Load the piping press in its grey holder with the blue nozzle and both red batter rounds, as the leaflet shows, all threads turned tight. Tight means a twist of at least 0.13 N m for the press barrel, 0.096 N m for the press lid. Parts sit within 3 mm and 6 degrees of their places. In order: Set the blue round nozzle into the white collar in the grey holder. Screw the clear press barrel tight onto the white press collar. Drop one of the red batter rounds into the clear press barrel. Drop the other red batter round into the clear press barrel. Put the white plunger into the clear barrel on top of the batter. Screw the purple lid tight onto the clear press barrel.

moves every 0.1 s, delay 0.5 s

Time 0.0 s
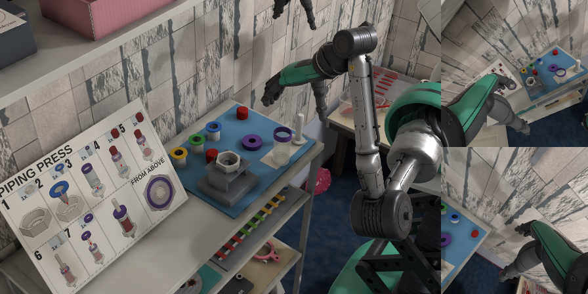C541 R557684594500600500418501558096t515488623i521606624m504606625r487607622l472604602e642666628 L548673480500600500581500442096t515512623i521394624m504394625r487393622l472396602e585696425

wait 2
Li501500500r500511501l500502501
Li502500500m501500500r500542494l502524507
Li502500500m502500500r502563467l506554496
Lr503550448l507561468
Ll505538455
Ll501511465
Ll500500486
Lr500500498l501500496
L499500502r500499496l501499497
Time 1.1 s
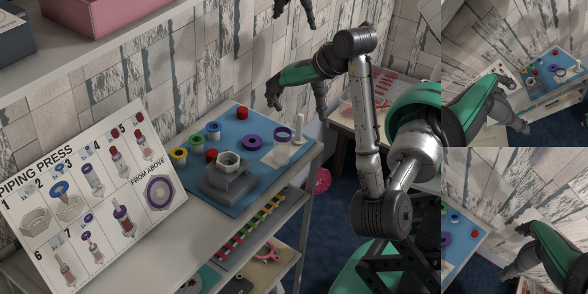C541 R557684594500600500418501558096t515488623i521606624m504606625r487607622l472604602e642666628 L548673480500600500581500442096t515512623i523395624m505394625r488450602l476439605e585696425

L496500507501500499500l500499497
L491501517501499498500r500500498l500499498
L485502530502499497500r500500499
L480504542502498497500
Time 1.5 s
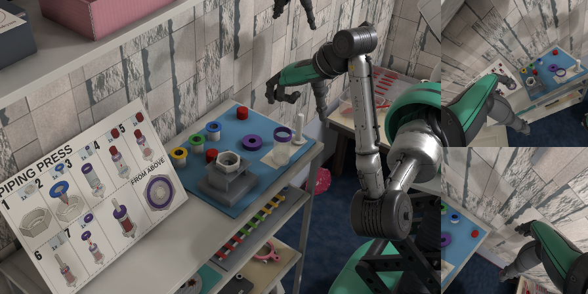C541 R557684594500600500418501558096t515488623i521606624m504606625r487607622l472604602e642666628 L548673480500600500581500442096t515512623i523394624m506394625r490461570l478462563e585696425

L476507552502497496500
L475512561502495495500
L474518568502494495500e479477524
L475525571502493496500e481473526
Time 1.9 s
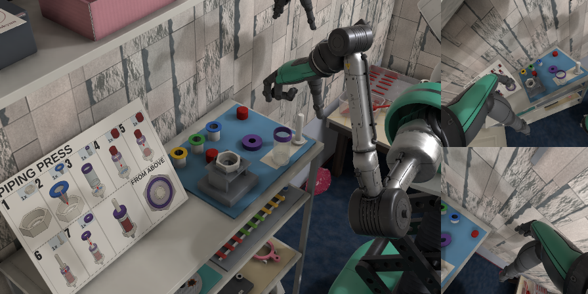C541 R557684594500600500418501558096t515488623i521606624m504606625r487607622l472604602e642666628 L546673485502600501582499442096t515512623i523394624m506394625r490460567l479461560e582693427

L476530570501491498500e482471530
L478537566499489499500e483474532
L479541560499489500500e486473534
L479543551498489502500e490473533
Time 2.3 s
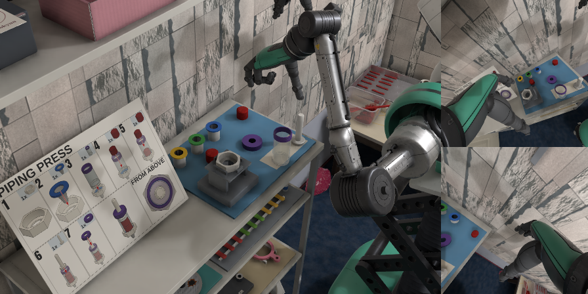C541 R557684594500600500418501558096t515488623i521606624m504606625r487607622l472604602e642666628 L536677508509600504584494446096t515512623i523394624m506394625r490460566l479461560e572685436

L478542540498489504500e494474532
L479539530498490505500e497477529
L480535521499491506500e499481526
L481528514499492507500e501483521
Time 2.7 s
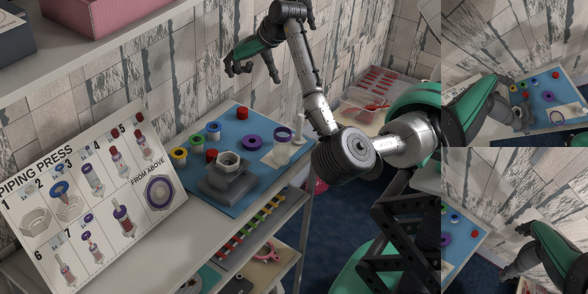C541 R557684594500600500418501558096t515488623i521606624m504606625r487607622l472604602e642666628 L526691537513599504590490458096t515512623i523394624m506394625r490460566l479461560e565672450

L484522508499494506500e501487518
L488515505499496505500e501490514
L493509502500497503500e501494508
L497503500
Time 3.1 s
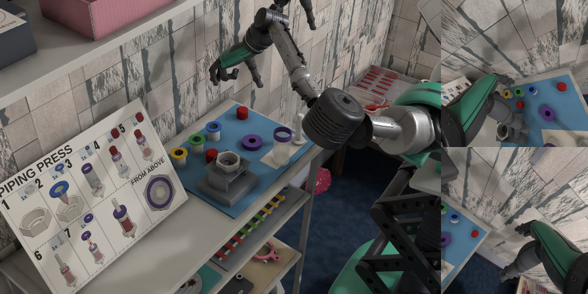C541 R557684594500600500418501558096t515488623i521606624m504606625r487607622l472604602e642666628 L516709552508600501596492472096t515512623i523394624m506394625r490460566l479461560e562662463

hold
hold
hold
hold
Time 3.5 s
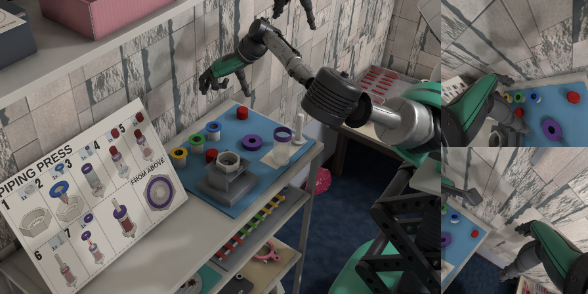C541 R557684594500600500418501558096t515488623i521606624m504606625r487607622l472604602e642666628 L510717556501600500598499480096t515512623i523394624m506394625r490460566l479461560e563658470

R505499506 L498504502t500496501i500507501m500504500
R510499513 L495511504t500491501i500513501m500509500
R517500522 L492523505t500489501i501514501m500512500
R521500529 L490532506t500487500i501505500m500512500
R524499533 L489538507t500495500i500504500m500505500
